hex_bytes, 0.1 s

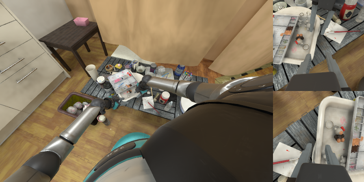R 3 644 380, -27 95 14, -49 -26 83, 32. L -85 598 298, 49 73 47, 69 -1 -72, 35. Head -27 57. Camera 749, 0 84 54, 100 0 0

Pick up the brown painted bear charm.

80580684E8008008009A380080080080080080090F800800
